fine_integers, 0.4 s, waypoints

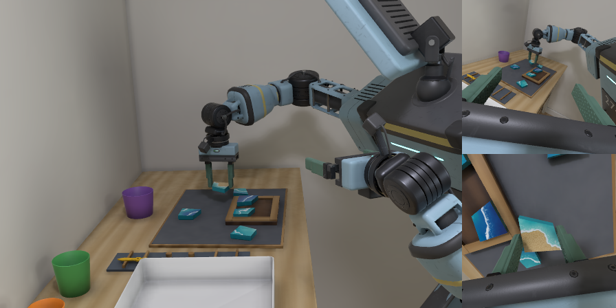R 448 -544 72, 0 0 -100, 83 -56 0, 53. L 432 111 299, 0 -100 -7, -100 0 -2, 110. Base. Camera 930 927 567, -32 -91 -25, -94 35 -5
44769,-54353,7159,27751,14688,-41,5294,43219,11133,29878,12518,-12733,11867,11000,0,0,0

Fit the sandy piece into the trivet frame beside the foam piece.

42878,-48118,7202,30274,8161,-64,4916,43217,11138,29877,12520,-12732,11868,11000,-15,19,-1
